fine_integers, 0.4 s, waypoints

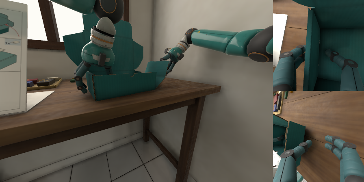R 645 -329 68, 19 62 -76, 42 -75 -50, 34, tips 0 -26 145, 12 25 146, -12 25 146. L 523 18 24, 34 28 -90, 27 -94 -19, 38, tips 0 27 144, 12 -28 147, -12 -28 147. Base. Head -18 16. Camera 176 -29 101, 91 -30 -27, -31 -95 0
64495,-32921,6796,-24443,-4675,-4231,3374,0,-2593,14543,1151,2514,14634,-1151,2469,14617,52269,1766,2442,-28254,-3453,-5536,3788,0,2697,14434,1151,-2800,14685,-1152,-2802,14703,0,0,0,-3162,2791

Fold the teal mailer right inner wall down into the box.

63622,-28733,6987,-23519,-4833,-4264,3370,0,-2559,14484,1151,2525,14628,-1151,2462,14555,52276,1867,1106,-28103,-3333,-5318,5668,0,4507,14733,1152,-2777,14685,-1151,-2868,14706,0,5,3,-3162,2791
